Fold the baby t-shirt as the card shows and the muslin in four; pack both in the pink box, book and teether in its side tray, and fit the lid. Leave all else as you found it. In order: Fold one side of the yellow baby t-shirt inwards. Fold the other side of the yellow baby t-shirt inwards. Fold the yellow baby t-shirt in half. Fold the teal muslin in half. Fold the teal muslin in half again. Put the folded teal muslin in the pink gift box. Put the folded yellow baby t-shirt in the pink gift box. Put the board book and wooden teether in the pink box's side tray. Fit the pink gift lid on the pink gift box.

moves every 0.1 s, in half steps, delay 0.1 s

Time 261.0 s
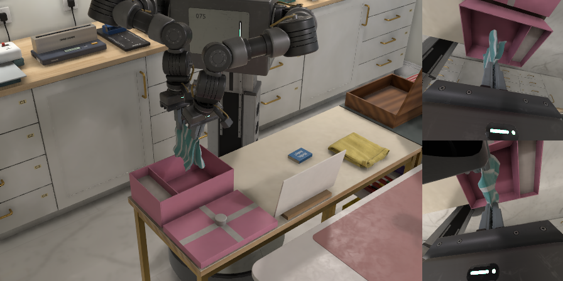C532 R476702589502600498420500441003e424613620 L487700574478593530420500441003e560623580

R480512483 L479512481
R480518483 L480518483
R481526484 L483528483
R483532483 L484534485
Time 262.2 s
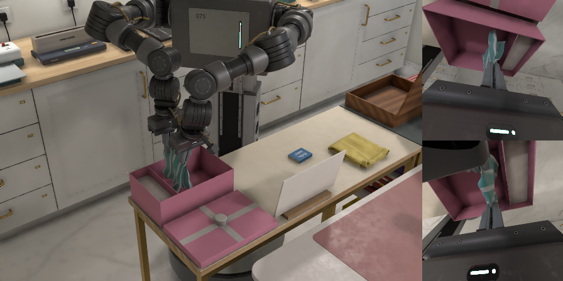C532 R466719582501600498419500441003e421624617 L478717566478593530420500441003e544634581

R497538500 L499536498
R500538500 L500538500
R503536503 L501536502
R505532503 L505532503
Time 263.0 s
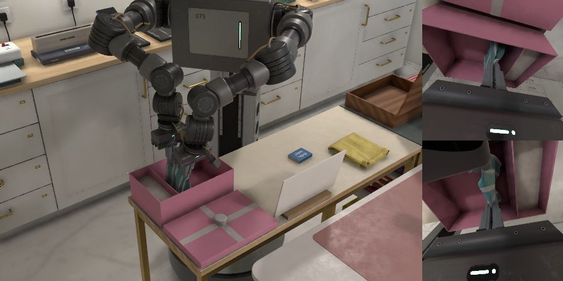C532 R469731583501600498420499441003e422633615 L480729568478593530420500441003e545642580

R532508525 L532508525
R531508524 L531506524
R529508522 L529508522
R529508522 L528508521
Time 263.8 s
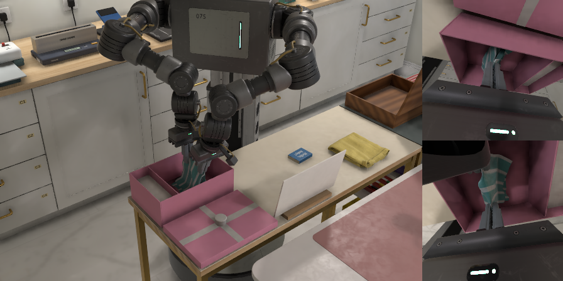C532 R481735592501600498420499441003e429637613 L493733577478593530420500440003e562644576

R523524517e522514495 L523524517
R521528516 L523528517
R520528514 L520528514
R517530514 L517530514
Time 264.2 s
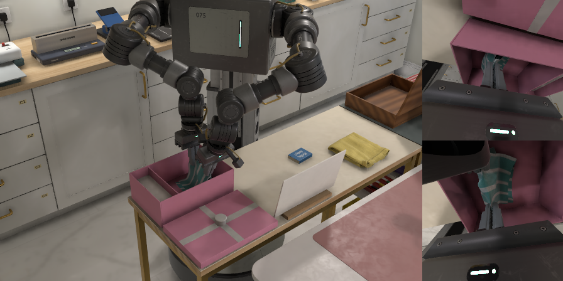C532 R486740596501600498420499441003e433640612 L497738580478593530420500441003e567646576

R513528512 L513528512
R511530509 L511530509
R509528508 L509528508
R508526506 L510526505
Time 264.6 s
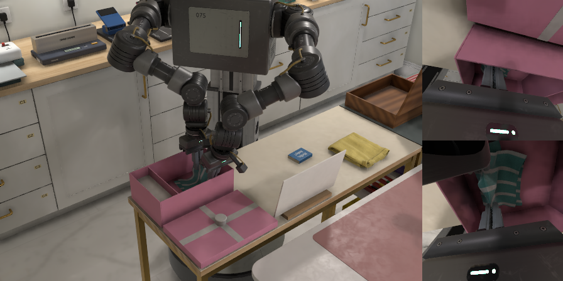C532 R488746598501600498420499441003e436646611 L500744582478593530420500441003e569651576

R507522505 L507522505
R504520505 L505520503
R503516503 L503516503
R501512502 L501512502
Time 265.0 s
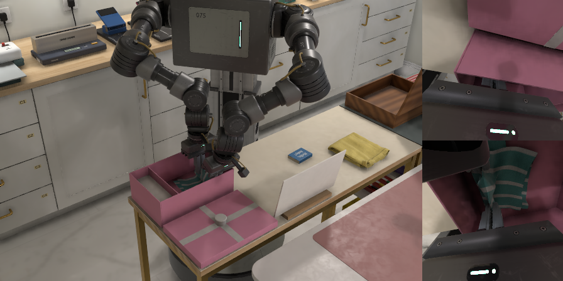C532 R490751599501600498419499441003e438650611 L501749583478593530420500441003e570654576

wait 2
L500500500
R500500500
hold
R500498500 L500498500
R500492500500500497500 L500492500
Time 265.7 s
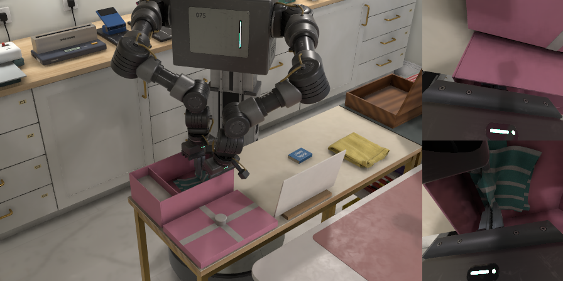C532 R490752599501600498420499441003e438651611 L501750583478593530420500441003e570655576

R500484500 L500484500
R497476500500500500500 L499478498
R496472498 L496472498500502503500
R495468497500500503500e502466499 L496466498
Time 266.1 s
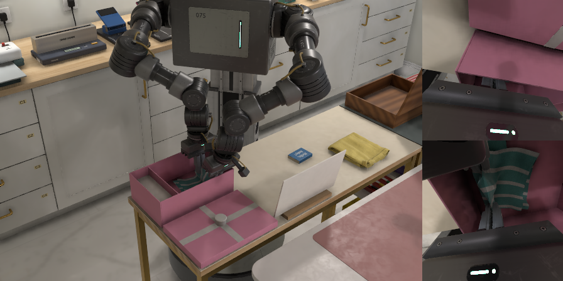C532 R490749599502600498420500441003e437649611 L501748583478593530420500440003e570654576

R495464497498500504500 L495464497498500504500
R492460494497500505500 L492460494495500504500
R491458492495500504500 L491458492495500504500
R488460492497500505500 L488458492497500505500
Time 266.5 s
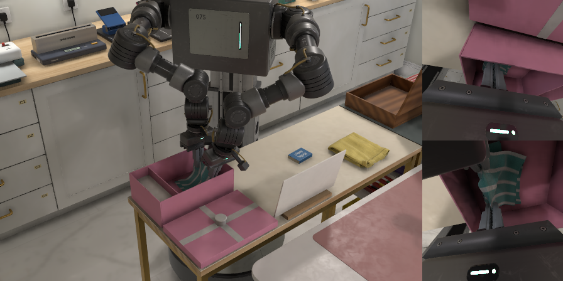C532 R489742598500600496420498440003e437642611 L500741582475593529419497441003e572650576

R487458490495500507500 L485458492495500507500
R484456487493500511500 L484458490492500509500
R483456486490500513500 L483456486492500512500
R479458484489500515500 L481458484490500513500e518478500
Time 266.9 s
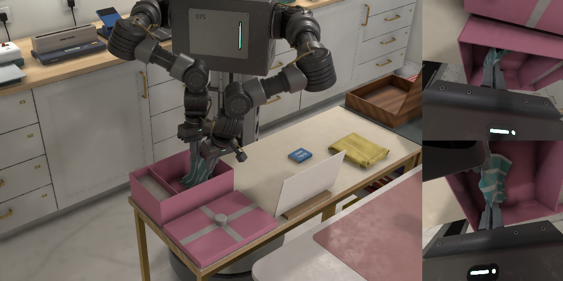C532 R486734596495600493420492441003e437636612 L497732580471592525420491441003e574645576

R476466484489500515500 L477466483489500515500e514482501
R473476481489500515500 L474474482489500515500
R471486478489500515500 L472486479489500515500
R468494475489500515500e518480503 L469494476489500515500
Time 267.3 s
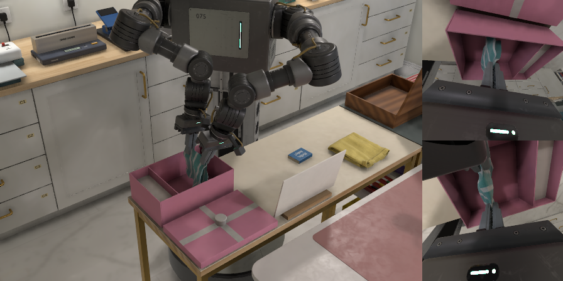C532 R481727593485598486421479442003e440629613 L493725577462591519421479442003e577642576

R467498473487500516500e527476503 L468500475487500516500
R464500473487500516500e530476504 L465500475489500518500
R465500475487500516500 L465500475489500518500
R469500476489500515500 L469502476489500515500
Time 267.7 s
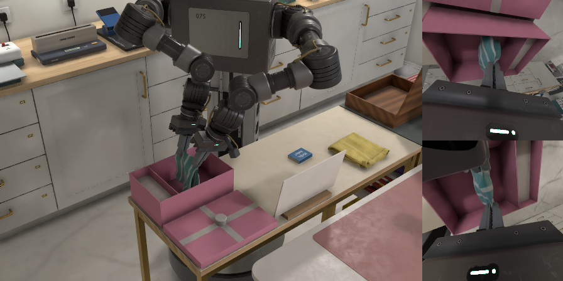C532 R474726587474594478424466444003e445625613 L486724572452587512424466444003e578644576

R473504481491500511500 L475506480491500511500
R479510484492500509500 L480510486492500509500
R482514489494500508500 L484512490494500508500
R489514491 L488512492495498507500
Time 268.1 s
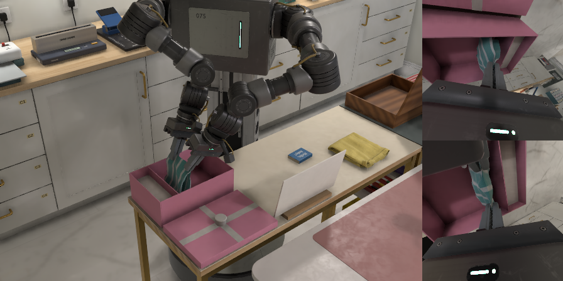C532 R468727583467590472428456446003e447625613 L481725568445583507427456447003e577648576

R493508495497500503500 L492508494
hold
hold
hold
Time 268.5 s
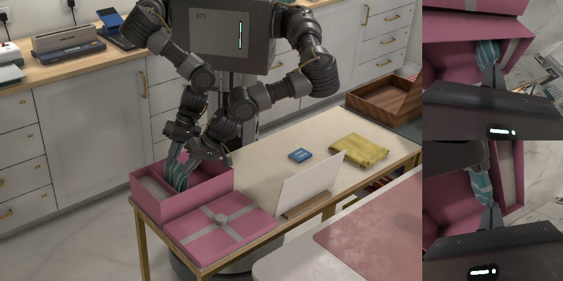C532 R467729582464588470429453447003e448627612 L479727567443582505429453447003e577650576

hold
R500500500
hold
L500500500
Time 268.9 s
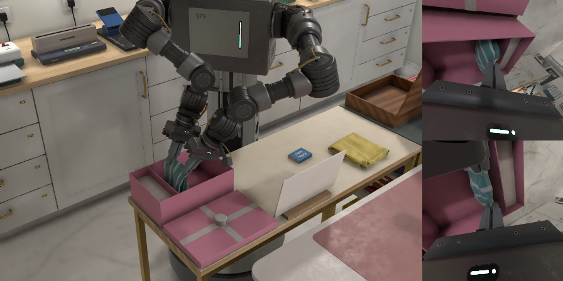C532 R467729582464588470429453447003e448627612 L479727567443582504429453447003e577650576

hold
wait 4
R501504502 L501504502
R503508503501500502500 L501508502
R504514505 L504514502
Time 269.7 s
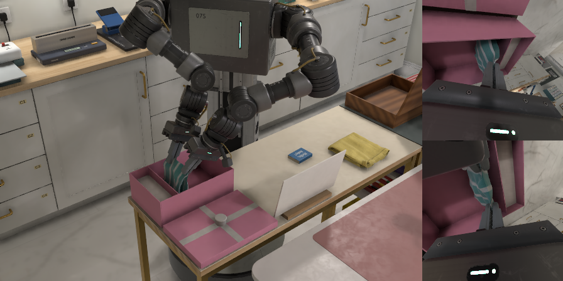C532 R467729582464588470429453448003e448627612 L479727567443582504429453447003e577650576

R505516503 L505516503
R508516506 L508518506
R511516509 L511516509
R516514513 L516512513
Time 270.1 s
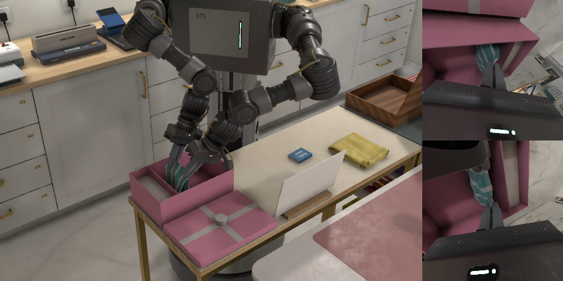C532 R468732583464588470429453447003e450630612 L480731568443582504429453447003e578653576

R517510514 L520510514
R521506516 L521508516
R523506517502500499500 L521508516500502497500
R523508517 L520506517
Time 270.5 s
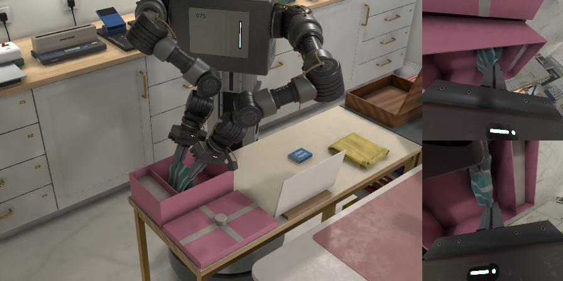C532 R471734585464588470429453447003e453632612 L484733570443582504429453447003e582654576

R519510516502500496500 L519508516502500496500
R519510516502500496500 L520510514
R519510516503500495500e508502501 L520512514505500496500
R520512514506500495500 L520512514506500495500
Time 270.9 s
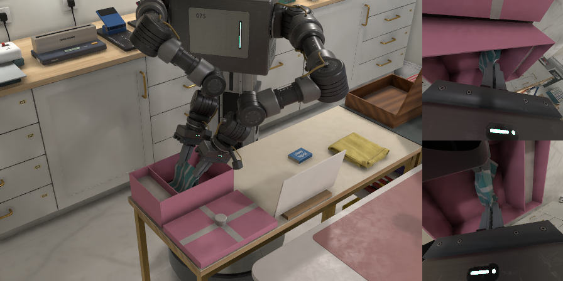C532 R476736589466589471428455447003e455634612 L488735573445583505428455447003e584655577

R519512513505500493500 L517514514506500492500
R517514514505500493500 L516514513506500492500
R515514514506500492500 L515514514506500492500e493494498
R516516513508500491500 L516514513506500492500
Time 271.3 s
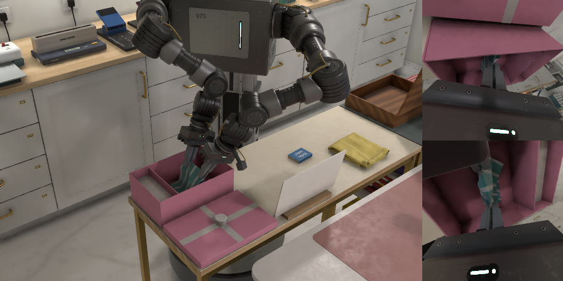C532 R480739591469592474426460445003e456635612 L492737576448585509426461446003e585655577

R516516513507500489500 L516514513505500490500
R517518514507500489500 L516516513507500489500
R516518513508500488500 L515518511508500488500
R515518511510500487500 L515518511510500487500
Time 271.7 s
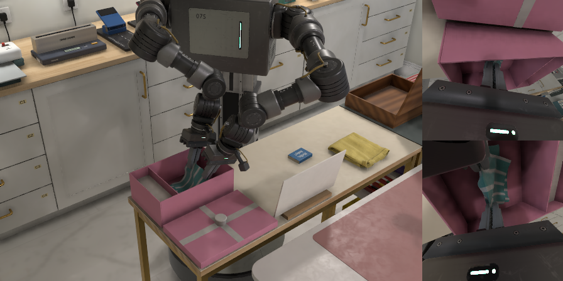C532 R483742594476595479424468444003e454638611 L495740578454588512424468444003e584654577

R515518511511500485500e469524498 L515520511510500487500
R515520511511500485500e463534497 L512520511511500485500
R515520511511500485500e462536498 L513520510511500485500
R512520511511500485500 L511518509511500485500
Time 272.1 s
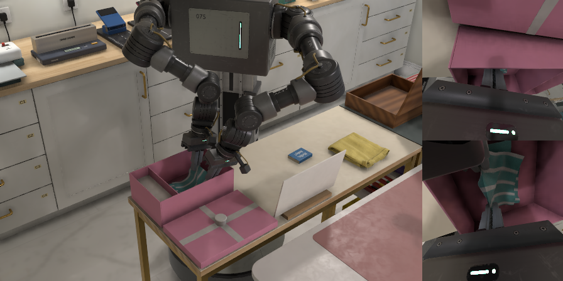C532 R486746596485598486421480442003e448642611 L498744581462591518421479442003e580655576

R512522511513500484500 L512522511513500484500
R512516508511500485500 L511516507511500485500
R509516508510500487500 L509516508510500487500
R508512506508500488500 L507512505508500488500
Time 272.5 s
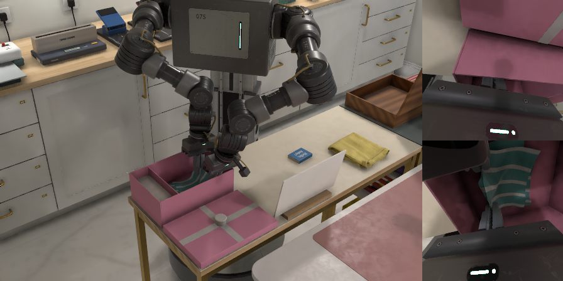C532 R489750598495600494420492441003e441648611 L500748582472592526420492441003e574655576

R505508503506500492500 L504508505506502492500
R503506503505500496500 L504506502503500495500
R501502502 L501502502
hold
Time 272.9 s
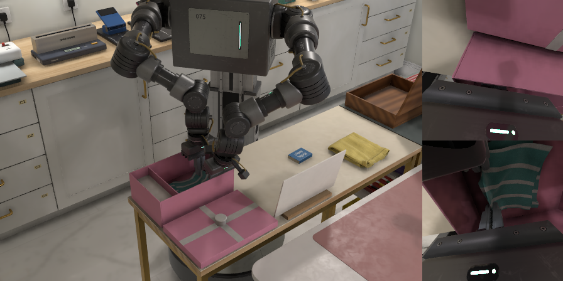C532 R490752599501600498420500441003e438650611 L501750583478593530419500441003e570656576

hold
hold
hold
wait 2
R500500500500500500517 L500500500500500500517
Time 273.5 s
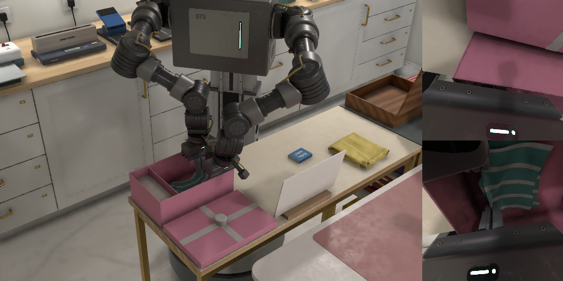C532 R490752599501600498420500441003e438651611 L501750583478593530420500441003e570656576

hold
hold
hold
hold
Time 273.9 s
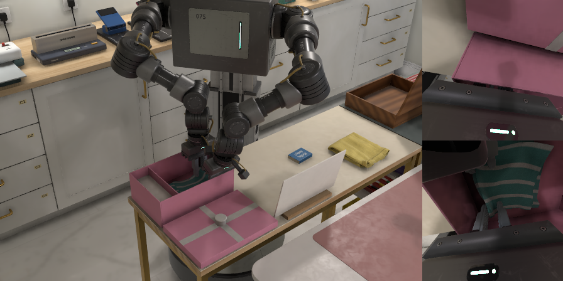C532 R490752599501600498420500441020e438651611 L502750583478593530420500441020e570656576

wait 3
R501492502 L501492502
R501484502 L501484502
R503476503 L501474502
R503470503 L503468503
R503462503 L504458505
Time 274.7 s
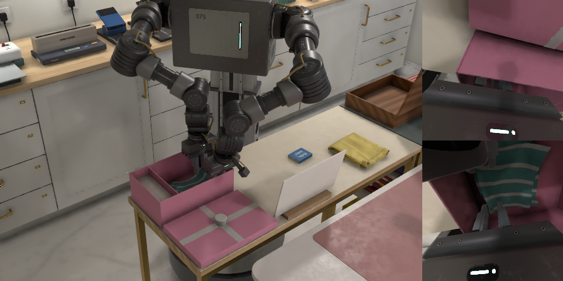C532 R490750599501600498420500440020e438649611 L502748583478593530420500441020e571654576

R503454503 L505452503
R503452503 L504448499
R501450502 L506448498e510458499
R501450502 L505446496
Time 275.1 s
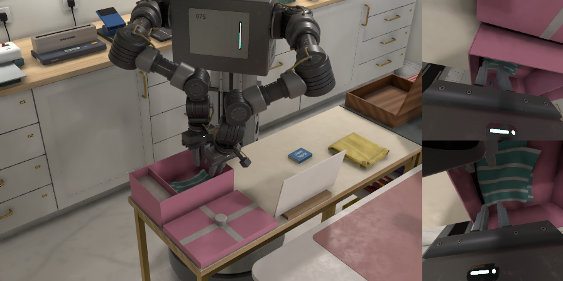C532 R491741600501600498420500441020e437643611 L503739584478593530420500441020e574649576

R498450501 L506448495
R498454501500498500500 L509452495499498498500
R498454501500494500500e497458505 L512456492495494497500
R496454501501488502500 L515458495492490494500
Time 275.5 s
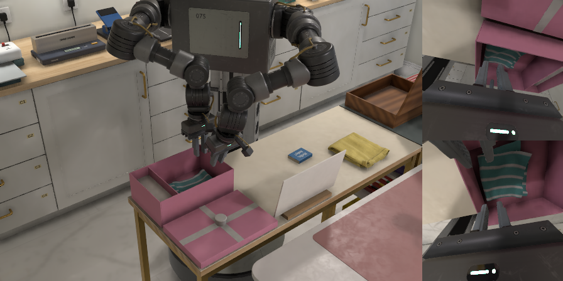C532 R491731600502600498420500440020e436636612 L504728582478593529420500440020e576641576

R493456501501484502500 L516460497491488492500
R489456502501484502500 L520462499491486492500
R484458503501484502500 L521466500491486492500
R481462503501486502500 L523470499491488492500
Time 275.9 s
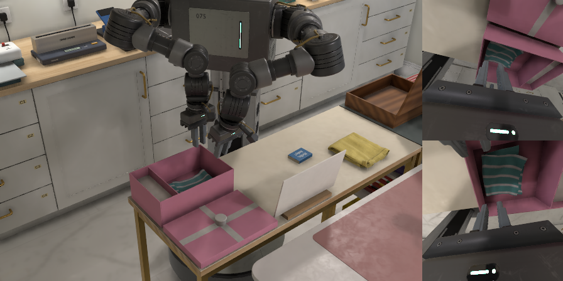C532 R489722600501600499426500433020e435628613 L507720582480596522425499434020e579634577

R484472503501488502500 L520476502492492494500
R489478502501490502500 L516482500495494497500
R493484501500492500500 L511488501497494497500
R496490501 L507494499
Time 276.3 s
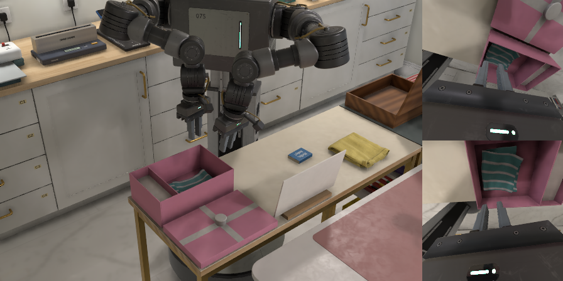C532 R486716601500600500432500427020e432622615 L511715582483597515430498429020e582630577

L502498499499500498500
L500500500
hold
hold
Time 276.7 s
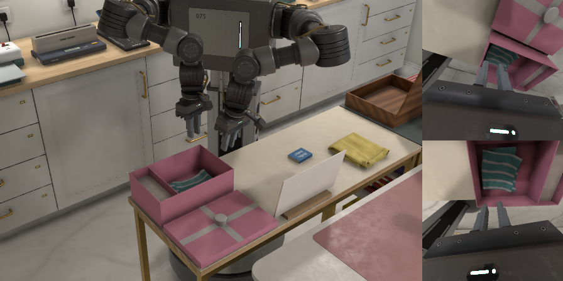C532 R486714601500600499434500425020e431621615 L512714581484598514430498428020e582629578

R500500500 B500500502
B500500507
B500500516
B500500525
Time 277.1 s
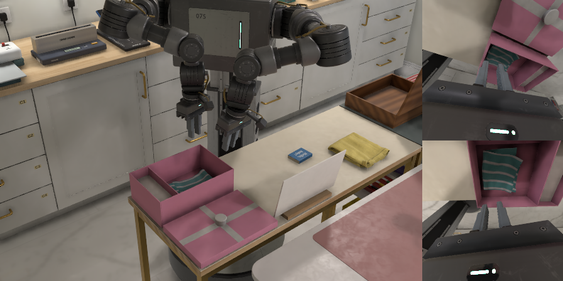C532 R487715600500600499434500424020e432621615 L513714581483598514431499427020e583629578

R503500500 B500500533
B500500540
R503500500 L503500500 B500500547
B500500554
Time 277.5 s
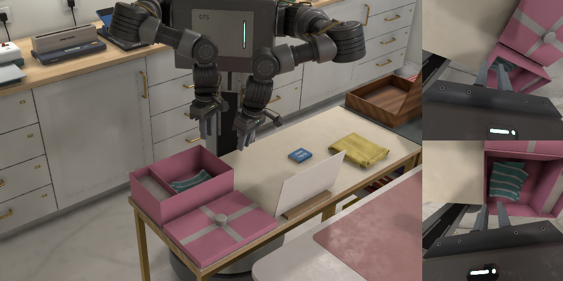C532 R498715598500600500443500418020e440622607 L526714582482598512439499421020e594629585

B500500560
R503500500 B500500566
L503500500500498500500 B500500571
B500500576
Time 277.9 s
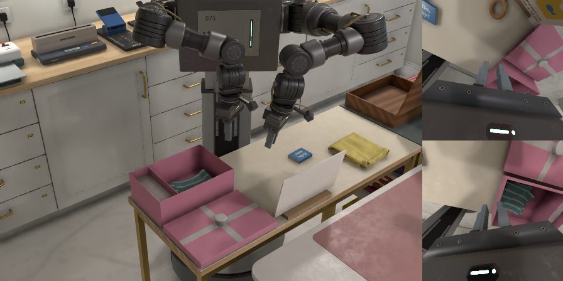C532 R518715596500600500459500409020e459622596 L549714586480598508455499411020e614629600

L501498502 B500500579
L500498503 B500500581
B500500582
B500500584
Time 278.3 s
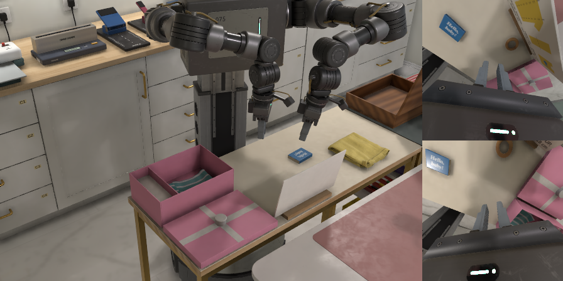C532 R544715600500600500481500402020e486622586 L576714597479598503478499402020e636629626

B500500584
B500500585
B500500582
B500500581
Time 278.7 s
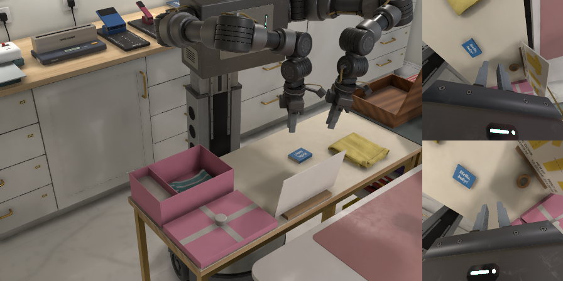C532 R569715610500600500506500400020e516622582 L601714616479598498503499400020e652629658

B500500577
B500500572
B500500568
B500500563
